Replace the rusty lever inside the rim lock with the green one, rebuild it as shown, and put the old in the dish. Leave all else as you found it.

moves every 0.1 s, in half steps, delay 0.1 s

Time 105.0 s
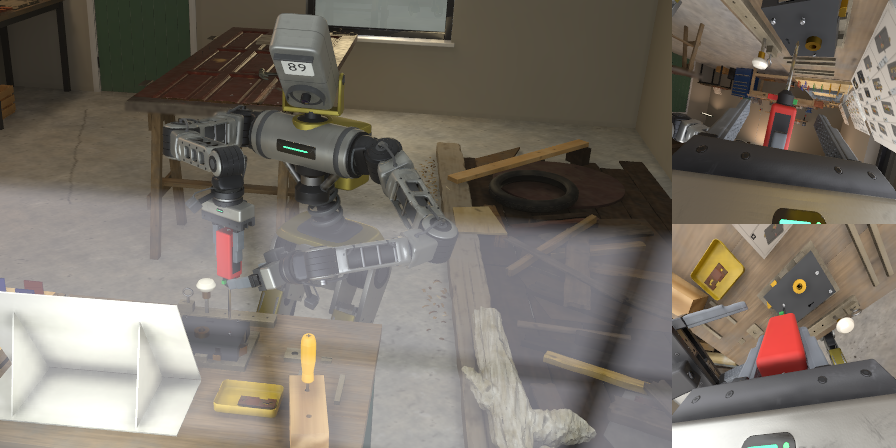C523 R449695660500600500419500558042e415650723 L459703654427542553441500419090e560681663

R500498500
hold
hold
R500518500 L509510497498498489460
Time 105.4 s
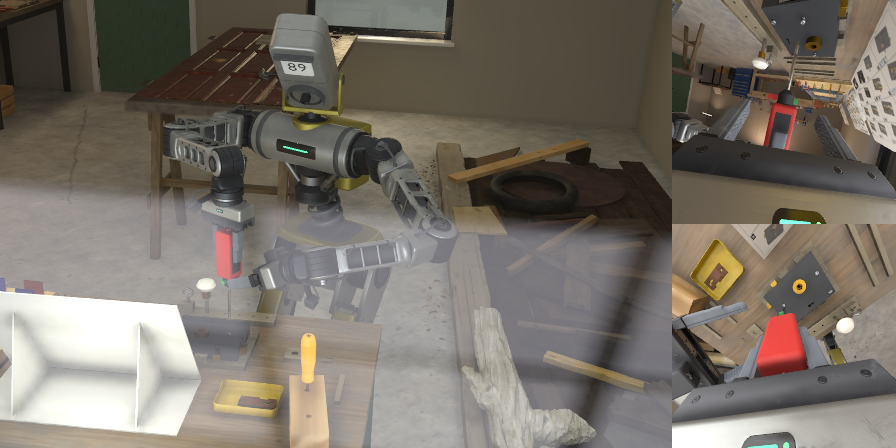C523 R449695660500600500419500558042e415650723 L459703655427542553441500419090e560681663

R501534499 L517518495494494476460
R500534500 L529528490489490461460
R500522500 L534534487485488454463
R500518500 L539538486483486450500
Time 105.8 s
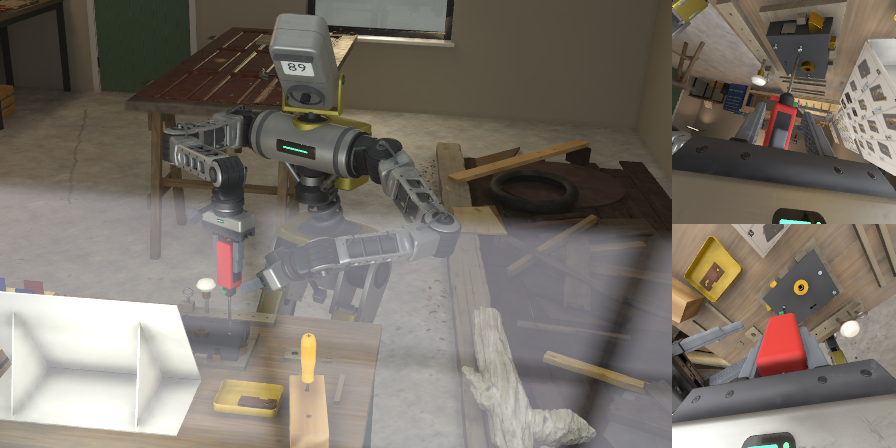C523 R449701660500600500419500558042e414653723 L463707653435560547446507416050e562678663

R500520500 L542538486482484448500
R500522500 L543538485481482450500
R500526500500500500500 L542536483481482450500e489470491
R500528500 L543536482479480451500
